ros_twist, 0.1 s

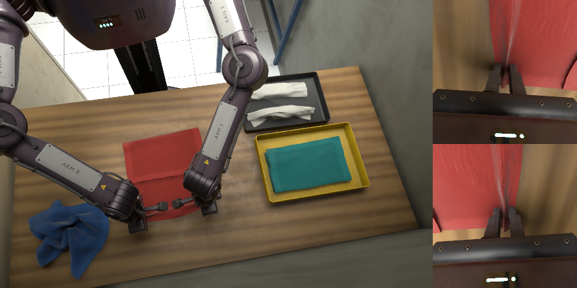R 547 -137 16, 0 0 -100, 100 -7 0, 13. L 564 75 16, 0 0 -100, -100 7 0, 13. Base. Camera 701 29 1012, -30 14 -94, 32 95 3

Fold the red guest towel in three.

right_twist: {linear: {x: 0.000, y: 0.000, z: 0.000}, angular: {x: 0.00, y: 0.00, z: 0.00}}
right_gripper: {position: 0.010}
left_twist: {linear: {x: 0.000, y: 0.000, z: 0.000}, angular: {x: 0.00, y: 0.00, z: 0.00}}
left_gripper: {position: 0.010}
cmd_vel: {linear: {x: 0.000, y: 0.000}, angular: {z: 0.00}}
